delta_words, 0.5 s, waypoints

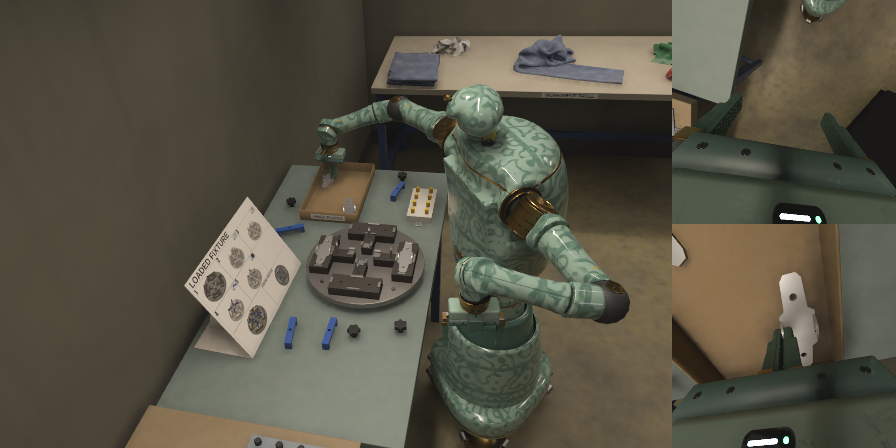R -125 1272 1989, 1 100 1, -95 1 31, 2. L 223 1081 925, 0 100 0, 100 0 -7, 110. Base. Camera 2126, -6 61 79, 100 9 0

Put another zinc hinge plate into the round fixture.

R right 15 up 57 near 172 cw 20 close 2 L near 1
